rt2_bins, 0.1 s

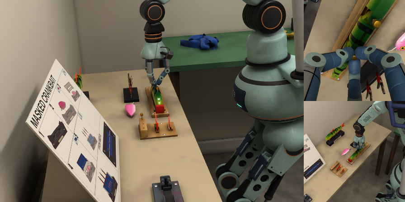R 382 65 922, 1 1 -100, 100 2 1, 3, tips 0 -9 146, 8 4 146, -8 5 145. Base. Camera 478 1419 1398, -5 -93 -38, -100 8 -6

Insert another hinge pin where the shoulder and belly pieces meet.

0 128 128 128 128 128 128 255 128 123 131 134 132 133 122 132 132 128 128 128
